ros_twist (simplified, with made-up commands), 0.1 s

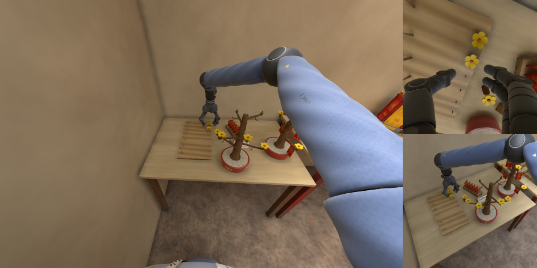R 980 -15 92, -1 0 -100, 27 -96 0, 59, tips 0 -42 177, 15 40 178, -15 40 178. Base. Head 3 41. Camera 143 1 720, 75 4 -66, 5 -100 0

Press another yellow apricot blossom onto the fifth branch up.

twist: {linear: {x: 0.022, y: 0.005, z: -0.018}, angular: {x: 0.00, y: 0.00, z: 0.00}}
gripper: {position: 0.059}
thumb: {thumb_x: 0.000, thumb_y: 0.000, thumb_z: 0.000}
index: {index_x: 0.000, index_y: 0.000, index_z: 0.000}
middle: {middle_x: 0.000, middle_y: 0.000, middle_z: 0.000}
cmd_vel: {linear: {x: 0.000, y: 0.000}, angular: {z: 0.00}}
head: {pan: 0.00, tilt: 0.00}
